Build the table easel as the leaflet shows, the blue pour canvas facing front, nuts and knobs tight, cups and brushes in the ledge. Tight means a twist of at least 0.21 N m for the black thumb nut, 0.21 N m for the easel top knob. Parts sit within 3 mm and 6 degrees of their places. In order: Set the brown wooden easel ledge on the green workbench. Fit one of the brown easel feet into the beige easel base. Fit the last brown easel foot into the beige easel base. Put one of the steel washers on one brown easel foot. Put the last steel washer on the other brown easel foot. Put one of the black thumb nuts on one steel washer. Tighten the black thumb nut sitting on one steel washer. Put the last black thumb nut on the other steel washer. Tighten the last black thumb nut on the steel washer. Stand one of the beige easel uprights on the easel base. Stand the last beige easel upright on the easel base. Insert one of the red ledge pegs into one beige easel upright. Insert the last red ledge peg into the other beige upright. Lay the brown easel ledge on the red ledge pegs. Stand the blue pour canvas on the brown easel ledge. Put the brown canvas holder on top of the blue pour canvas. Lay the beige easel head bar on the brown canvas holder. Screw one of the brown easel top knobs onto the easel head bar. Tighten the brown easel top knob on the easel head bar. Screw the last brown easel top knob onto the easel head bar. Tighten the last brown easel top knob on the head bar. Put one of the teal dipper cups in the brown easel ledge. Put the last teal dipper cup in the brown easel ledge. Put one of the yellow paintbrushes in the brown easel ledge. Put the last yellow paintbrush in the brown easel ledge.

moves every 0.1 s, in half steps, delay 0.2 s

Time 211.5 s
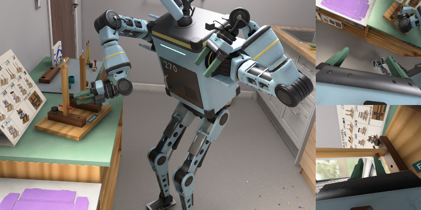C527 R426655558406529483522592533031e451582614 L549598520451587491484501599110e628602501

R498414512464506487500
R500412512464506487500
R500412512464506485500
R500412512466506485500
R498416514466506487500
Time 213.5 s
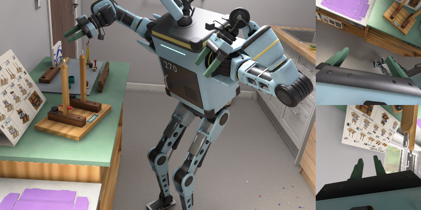C527 R406602603422548460557529423031e433581701 L549598520451587491484501599110e628602501

R462502579472514477500
R462502581472514479500
R466502581472514479500
R474500581472512477500
R482500580472512477500
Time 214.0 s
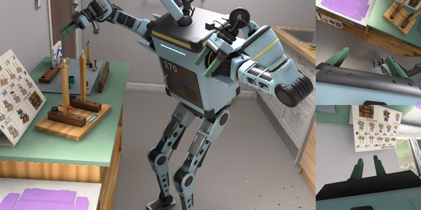C527 R395603624428553456550496413031e442596723 L549598520451587491484501599110e628602501

R492500582474514477500
R502502584476516477500
R510502584475518475500
R516502586475518473500
R522500586475516475500
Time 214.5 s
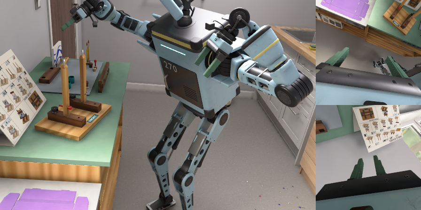C527 R390603646434556451534465413031e455608736 L549598520451587491484501599110e628602501

R526500583477514474500e557528531
R526500585475516475500e559524529
R526502587475516475500e552526521
R526504585477516472500e544530515
R526498583477516474500e540526511
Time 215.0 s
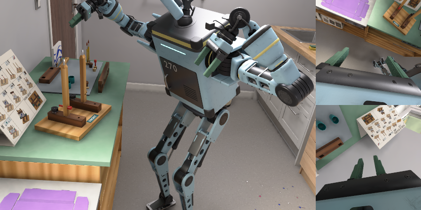C527 R396603669440560447509440421031e469617745 L549598520451587491484501599110e628602501

R526500583477518474500e534522507
R526502587479518472500e532518507
R526502585481518470500e524512505
R526502585481518470500
R526502587481518470500e528494509
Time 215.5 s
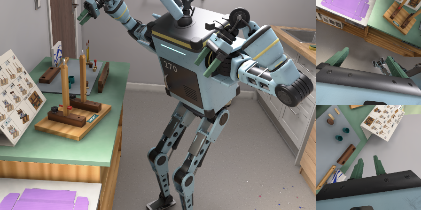C527 R402603693447563443481426435031e480624748 L549598520451587491484501599110e628602501

R528502587483518470500e534482513
R528500585483518472500
R526502581481518472500
R522512576481518470500e530482509
R519520570483518470500e540468515
